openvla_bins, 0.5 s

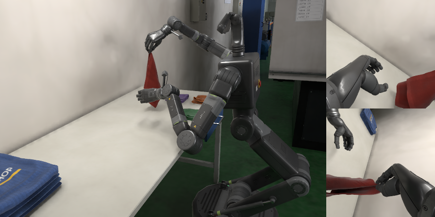R -81 -357 1663, -46 67 59, -67 18 -73, 0, tips 16 39 124, 22 52 126, 5 50 125, -13 47 121, -27 49 110. L -97 -86 1560, -17 2 99, 98 -9 17, 46, tips 15 -16 124, 21 -77 125, 4 -78 125, -13 -78 122, -28 -80 109. Base. Camera 1405, -3 -94 -33

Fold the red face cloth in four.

129 128 127 128 92 117 0 128 128 128 128 128 128 128 128 128 128 128 128 128 128 128 128 128 128 128 128 128 121 128 128 128 128 128 128 128 128 128 128 128 128 128 128 128 128 128 128
